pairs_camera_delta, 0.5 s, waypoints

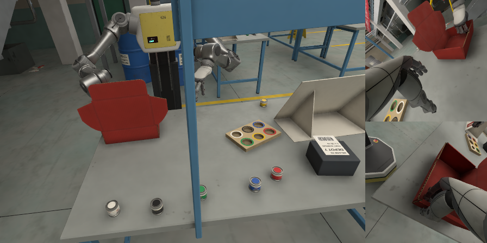R -377 11 1111, -28 82 50, 96 22 17, 9, tips 17 38 133, 25 62 134, 6 64 134, -11 64 130. L 74 -133 1081, 0 90 44, 55 -37 75, 91, tips 10 3 134, 25 -104 135, 6 -105 135, -11 -105 131. Base. Camera 1409, -8 -84 -54

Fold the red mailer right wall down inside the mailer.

R: position x=-3 y=-24 z=-15 rotation rx=-3.4 ry=+3.8 rz=-6.6 grip=+28 thumb thumb_x=-2 thumb_y=-15 thumb_z=+0 index index_x=+0 index_y=+16 index_z=+1 middle middle_x=+0 middle_y=+15 middle_z=+1 ring ring_x=+0 ring_y=+14 ring_z=+1 | L: position x=+0 y=+0 z=+0 grip=-1 thumb thumb_x=+0 thumb_y=+0 thumb_z=+0 index index_x=+0 index_y=+0 index_z=+0 middle middle_x=+0 middle_y=+0 middle_z=+0 ring ring_x=+0 ring_y=+0 ring_z=+0 | base forward=+0 left=+0 turn_left=+0.0
